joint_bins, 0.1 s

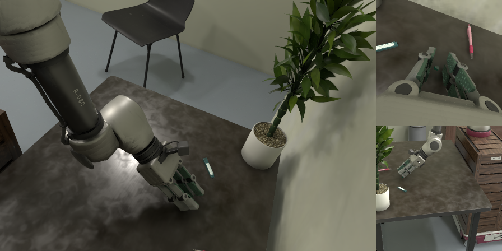R joints -37 50 115 -132 37 164, 849 280 789, 74 0 -67, 0 -100 0, 28. Camera 863 -62 1353, -12 70 -70, 92 35 18

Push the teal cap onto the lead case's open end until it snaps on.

128 128 128 128 128 128 63
